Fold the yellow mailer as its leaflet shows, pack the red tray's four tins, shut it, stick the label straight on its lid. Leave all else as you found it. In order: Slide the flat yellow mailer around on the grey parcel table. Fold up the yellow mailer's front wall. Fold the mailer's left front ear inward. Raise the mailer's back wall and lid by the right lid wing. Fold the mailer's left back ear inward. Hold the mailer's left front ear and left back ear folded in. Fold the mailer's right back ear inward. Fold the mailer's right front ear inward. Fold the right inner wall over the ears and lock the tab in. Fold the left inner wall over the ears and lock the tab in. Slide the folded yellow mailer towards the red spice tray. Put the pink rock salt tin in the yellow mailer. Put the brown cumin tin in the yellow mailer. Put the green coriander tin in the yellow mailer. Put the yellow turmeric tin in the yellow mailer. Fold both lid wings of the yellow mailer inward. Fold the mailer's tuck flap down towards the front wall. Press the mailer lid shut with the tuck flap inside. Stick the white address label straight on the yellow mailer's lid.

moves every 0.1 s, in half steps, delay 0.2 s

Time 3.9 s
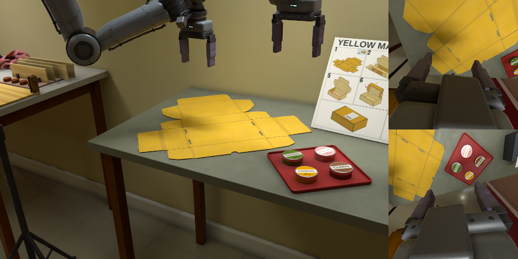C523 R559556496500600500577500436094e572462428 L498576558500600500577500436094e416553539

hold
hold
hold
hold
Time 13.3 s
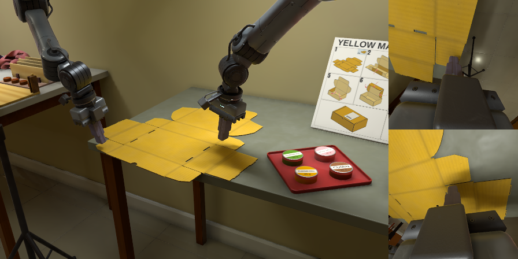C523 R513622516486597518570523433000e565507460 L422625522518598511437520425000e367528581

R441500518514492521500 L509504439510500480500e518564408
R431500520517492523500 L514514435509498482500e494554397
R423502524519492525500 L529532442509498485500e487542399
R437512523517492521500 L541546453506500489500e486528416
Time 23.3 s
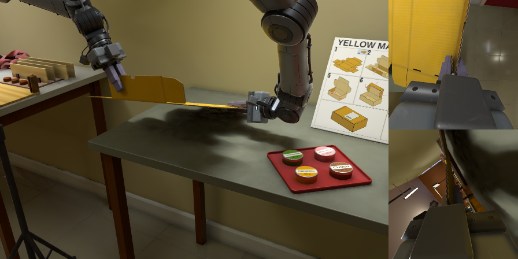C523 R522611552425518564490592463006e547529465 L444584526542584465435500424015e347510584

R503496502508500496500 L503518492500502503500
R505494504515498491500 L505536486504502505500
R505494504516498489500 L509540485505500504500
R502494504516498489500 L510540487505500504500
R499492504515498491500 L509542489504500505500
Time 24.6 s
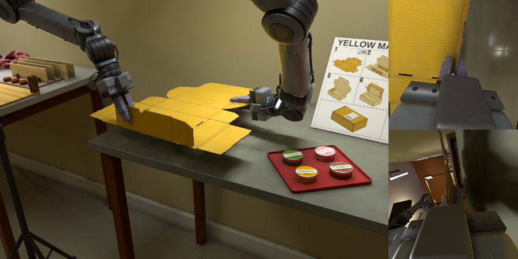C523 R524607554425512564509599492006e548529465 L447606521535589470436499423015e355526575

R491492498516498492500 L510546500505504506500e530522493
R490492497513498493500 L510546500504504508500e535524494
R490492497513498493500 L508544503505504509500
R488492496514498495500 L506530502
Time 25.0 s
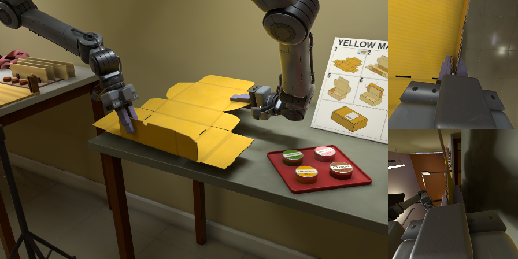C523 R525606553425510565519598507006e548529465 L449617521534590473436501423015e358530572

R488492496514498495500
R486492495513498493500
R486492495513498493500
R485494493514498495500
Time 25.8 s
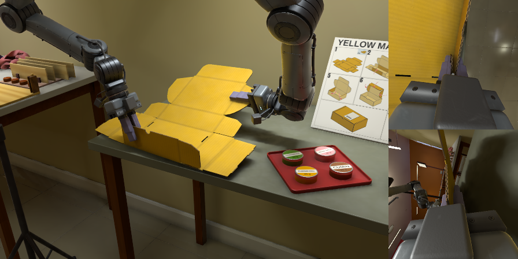C523 R524603551425506566534589531006e549528461 L449622521531592475436501423015e361533571

R479498489516496492500e498502496
R481500485515496491500
R479500484515496491500
R478502486515496491500
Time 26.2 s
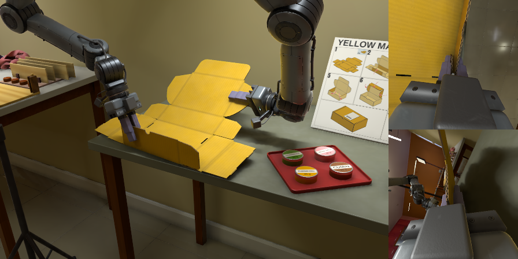C523 R523602549425504566540582541006e549529460 L449622521530592475436500423015e362533571

R478504486515496491500
R479504484515496491500
R479500484516498489500
R474490478518498486500
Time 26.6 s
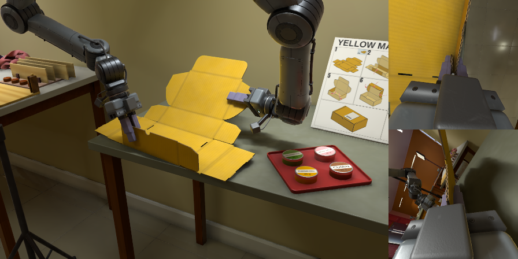C523 R522601546425501566546572551006e549529458 L449623521529592475435499424015e362533571

R469480474522498481500
R466476469523498480500
R464476468525498481500
R466480466526498479500
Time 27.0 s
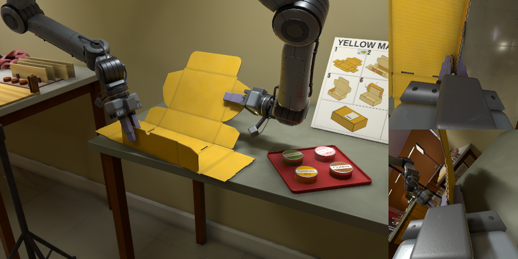C523 R519600543425500566553561560006e551527455 L449623521529592475435499424015e362533571

R464482468524498478500
R463484466523498480500e518478496
R462488464523498480500
R462492464524498478500
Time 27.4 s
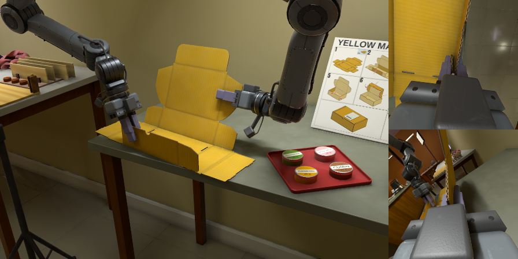C523 R512594535425500566562535571006e557521450 L449623521529592475436499424015e362533571

R464496465522498481500
R474500478511498489500
hold
hold
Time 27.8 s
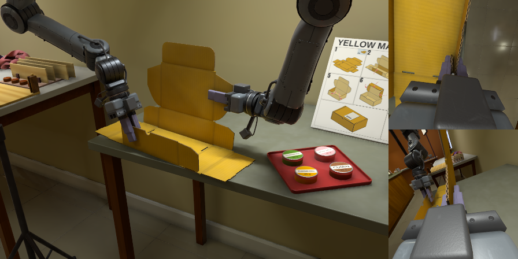C523 R506591528424500566565511575006e560517449 L449623521529592475436499424015e362533571

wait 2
L506500502
R493504502 B499499501
R494504505497500500500 L505500506 B498498502
R494504505 L505500509500504497500 B497497503
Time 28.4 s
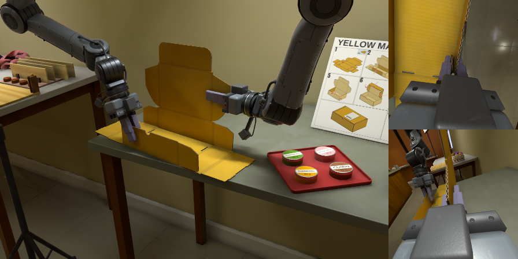C523 R505591527424500565565508576006e560517449 L449623521529592475436499424015e362533571

R494504508 L506500512 B496496503
R494504508497502500500 L506500512 B495495504
R494504511 L506500515501504498500 B495494505
R494504511497502500500 L507500518501506498500 B494493506
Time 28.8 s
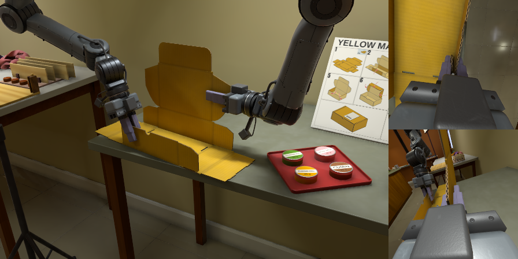C523 R505591527424500565565508576006e560518449 L449623521529592475436499423015e361533569

R496504515497502500500 L507500520 B493493507
R496504515497502500500 L507500520500506497500 B493492507
R495504516497502500500 L507500523500506497500 B492491508
R495504519497504500500 L508500526 B491490508
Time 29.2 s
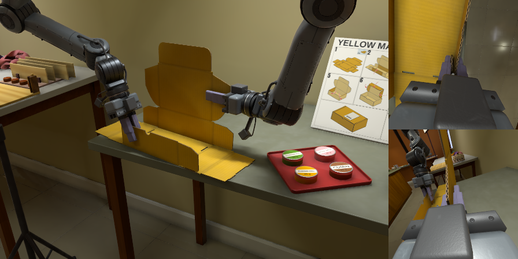C523 R505591527424500565565508576006e561518448 L449623521530592475436500423015e361532566

R495504519 L506500528501506498500 B491490509
R497504520497502500500 L506500528501506498500 B490489509
R497504523497504500500 L507500530501506498500 B490489510
R496504522497504500500 L507500530501508498500 B490488510
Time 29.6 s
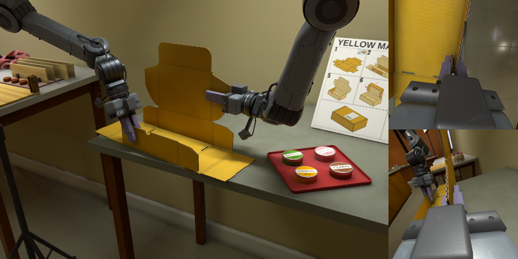C523 R505591527424500565565508576006e562519446 L449623521530592475436500424015e360530561

R496504522497504500500 L507500530 B489488510
R496504522497504500500 L508500532501506498500 B489488511
R497504520497504500500 L507500530501508498500 B489488511
R497504523497504500500 L507500530 B489488510
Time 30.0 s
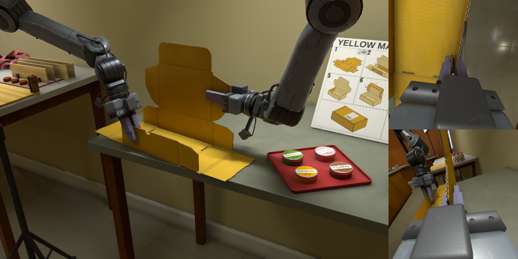C523 R505591527424500565565508576006e563520445 L449623521530592475436500423015e360529554

R497504523497504500500 L507500530500506500500 B489488510
R497504523497504500500 L507500530500506500500 B490488511
R497504520497504500500 L508500529501506498500 B490488511
R497504520497504500500e492504517 L508500529501506498500 B490488510
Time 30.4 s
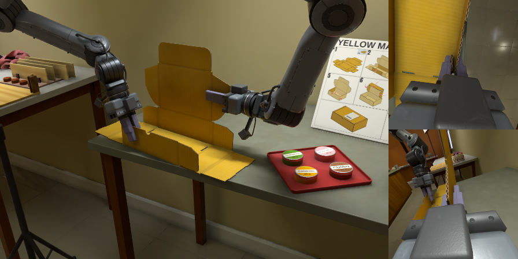C523 R505591527424500565565508576006e564521443 L449623521530592474436499423015e360528547

R497504520e492504517 L508500529501506498500 B490489509
R497504520497502500500e494506511 L508500526501506498500 B490489509
R497504518497504500500e494506508 L508500526501506498500 B491490509
R498504516 L507500523501506498500 B492491508
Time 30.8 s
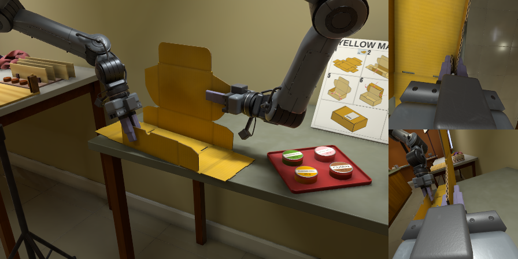C523 R505591527424499565565508576006e564522443 L449623521530592474436499423015e360527540

R498504516497502500500 L507500520501506498500 B492491507
R496504515497502500500 L507500520501506498500 B492492507
R496504512497502500500 L508500516 B493493506
R497504510497502500500 L507500513 B495494505
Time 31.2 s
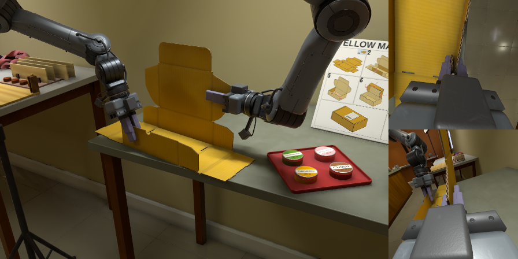C523 R505591527424499565565508576006e565523442 L449623521530592475436500423015e361526534

R495504509 L507500510498504499500 B496494505
R497504508497502500500 L507500510 B496495504
R496504505 L507500508501504498500 B496497503
R496504502 L506500505 B498498502
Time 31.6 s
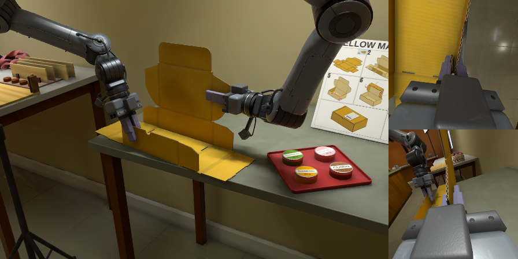C523 R505591527424499565565508576006e565524441 L449623521529592475436499423015e362526531

R496504502 B499498501
hold
L507500498500504497500
hold
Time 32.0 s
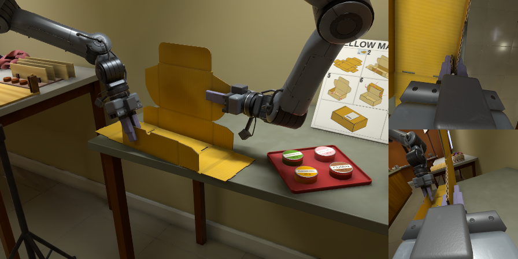C523 R505591527424499565565508576006e566524440 L449623521529592475436500423015e363525529

hold
R492510497491500505500
R490516493485500509500 L507500498500502497517
R487516490
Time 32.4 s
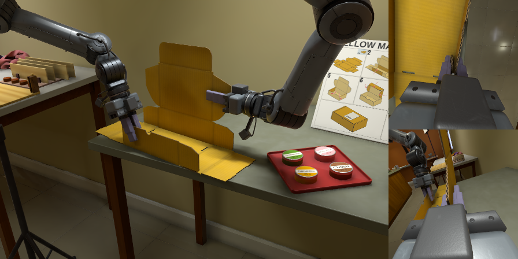C523 R505591527424499565565509575006e566524440 L449623521530592475436500423015e363525529

R487516490492498504500
L505500496
hold
hold
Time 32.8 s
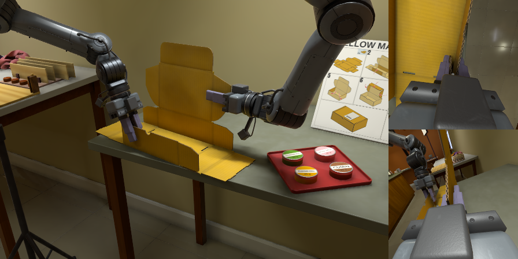C523 R505591527424499566565514575006e566524440 L450623521530592475436500423028e363525529

L497492500
L496456499
L496418502500500500497
L491406511500500500496
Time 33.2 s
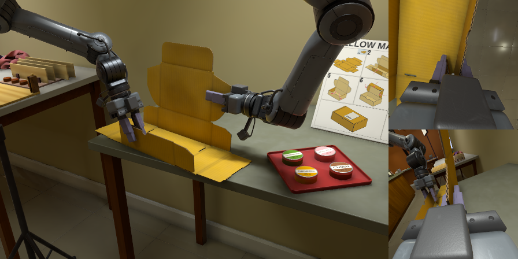C523 R505591527424499565565514575006e565525440 L450622521530592474435500424032e363525529

L486418522501500498500
L472454549504500495495
L459492577503502492487
R495510496 L452512589502502491500
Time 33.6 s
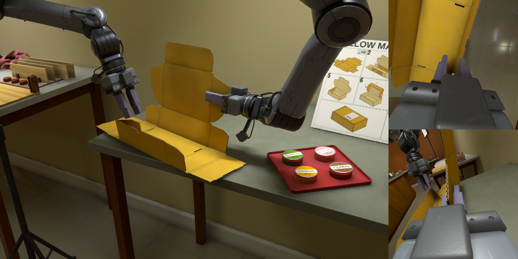C523 R504592526425499566565515575006e565526439 L448603525532592476435502424023e357518532

L455514592503500490495
L465518592503500487500
L478524591499502484500
L496532590495504481500
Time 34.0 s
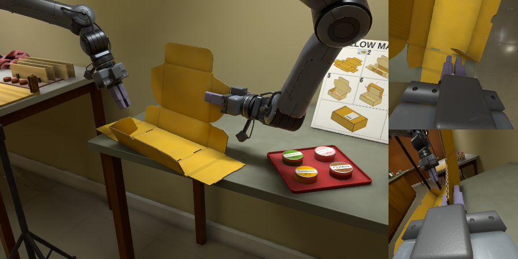C523 R504592526424499565565516575006e565526439 L439605545538590478435509425009e351511533

L509536587491504478491
L516536578489502479500e577520534
L515534569489502479500e593508543
L509524554494502485500e579502535
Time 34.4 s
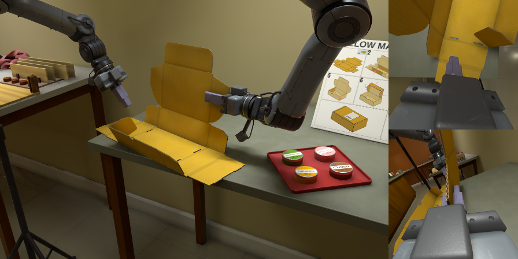C523 R504592526424499565564516575006e565526439 L439612565551581472435515426000e359514537

L501510528e539500515
Le508500503
hold
L498502499
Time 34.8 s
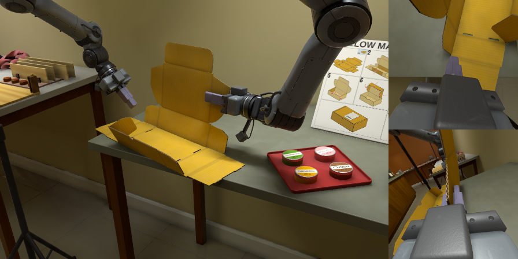C523 R504592526424499565564516575006e565526439 L441616574557575468435518426000e374515544

hold
hold
hold
R493508492497504498500
R490510490497510498500
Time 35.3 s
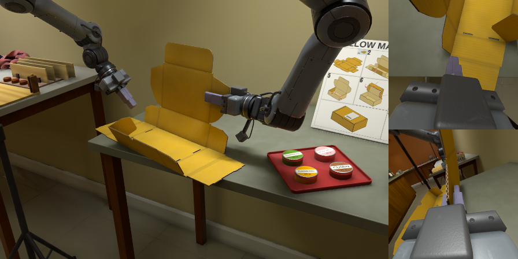C523 R504592526424499565564516575006e564526439 L441616574557576468435518426000e374515544

R485508486497512498500
R481508483497510498500
R480510480496506499500
R481510478497502500500
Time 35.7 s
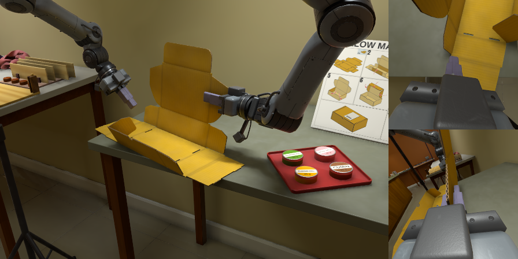C523 R503592525428500570569515571006e565525437 L441616574557576468435518426000e374515544

R485512483
hold
hold
hold
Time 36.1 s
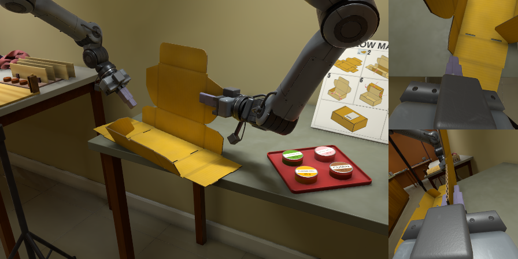C523 R500592523431500572572514568006e566525436 L441616574557576468435518426000e374515544

R488516486501500496500
R482520481504502488500 L500502500501500498500
R479520479503502487500 L511510511507504498500
R480520477499500489500 L524518521513508500500
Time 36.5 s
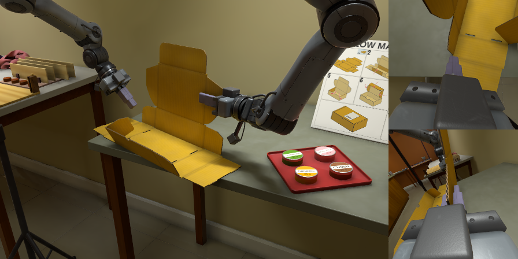C523 R500592523431500572572513568006e566526436 L441616574557576468435518426000e374515544

R483520477496498492500 L532518527516510499500
R486520479 L528518526516510499500
L516512515510506500500
L503506502504502501500
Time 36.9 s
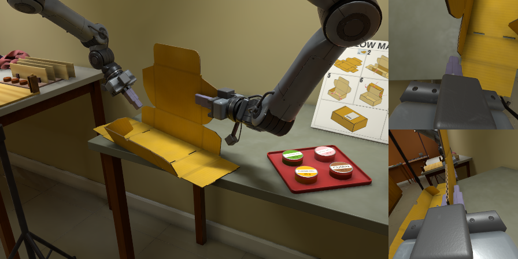C523 R497591521432502573573504568006e567525435 L446619578557577471432524431000e382516545

hold
hold
hold
hold
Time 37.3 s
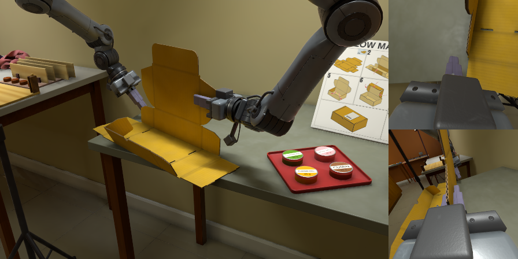C523 R496591520432502573573504568006e567525435 L448620581556579474430528434000e385516546

L496502495
L495502494
hold
hold
hold
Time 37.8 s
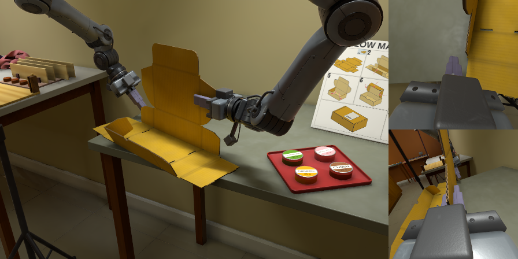C523 R496591520432502573573504568006e567525435 L448620580556579474430528434000e385517546

R494520485492498501500 L514510478494502495500
L524518458489506494500
L508516443490506493500
L478506440496504492500
